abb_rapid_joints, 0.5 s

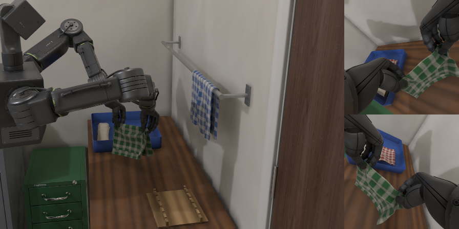R joints 107 21 -116 94 100 -40 25, 517 21 173, -20 -1 -98, 67 73 -14, 2, tips 13 33 103, 18 46 105, 3 47 104, -10 43 102, -23 44 92. L joints 124 30 -131 129 70 -68 137, 441 111 173, -5 -19 -98, -83 -55 15, 1, tips 14 -35 103, 18 -49 105, 4 -50 105, -11 -44 102, -23 -46 92. Torso joints 703. Base. Camera -13 -1437 781, 39 86 -33, 92 -40 2
T_ROB_R: MoveAbsJ [106.7,21.3,-116.4,94.0,100.5,-40.0,25.0], vmax, fine, tool0;
T_ROB_R: g_MoveTo 1.6;
T_ROB_R: Set_thumb [13.2,32.5,103.1];
T_ROB_R: Set_index [17.7,46.5,104.9];
T_ROB_R: Set_middle [3.2,47.0,104.3];
T_ROB_R: Set_ring [-10.3,43.0,102.5];
T_ROB_R: Set_little [-22.6,44.1,91.8];
T_ROB_L: MoveAbsJ [123.8,29.5,-131.0,129.3,70.4,-67.5,137.3], vmax, fine, tool0;
T_ROB_L: g_MoveTo 1.2;
T_ROB_L: Set_thumb [14.3,-35.3,103.1];
T_ROB_L: Set_index [17.8,-48.5,104.9];
T_ROB_L: Set_middle [3.7,-49.6,104.9];
T_ROB_L: Set_ring [-10.5,-44.1,102.0];
T_ROB_L: Set_little [-23.0,-46.1,91.6];
Set_torso [702.5];
Set_base [0.0,0.0,0.0];

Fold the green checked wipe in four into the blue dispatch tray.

T_ROB_R: MoveAbsJ [115.5,12.9,-122.2,99.9,90.7,-38.9,61.4], vmax, fine, tool0;
T_ROB_R: g_MoveTo 0.0;
T_ROB_R: Set_thumb [14.2,40.9,100.0];
T_ROB_R: Set_index [17.2,41.7,103.6];
T_ROB_R: Set_middle [3.3,45.7,104.4];
T_ROB_R: Set_ring [-10.1,42.1,102.1];
T_ROB_R: Set_little [-22.7,44.3,91.8];
T_ROB_L: MoveAbsJ [125.0,46.1,-131.5,130.7,67.6,-61.5,108.4], vmax, fine, tool0;
T_ROB_L: g_MoveTo 0.0;
T_ROB_L: Set_thumb [13.9,-41.9,100.7];
T_ROB_L: Set_index [17.0,-43.5,102.8];
T_ROB_L: Set_middle [3.8,-47.0,103.9];
T_ROB_L: Set_ring [-10.5,-44.0,102.0];
T_ROB_L: Set_little [-23.0,-46.0,91.6];
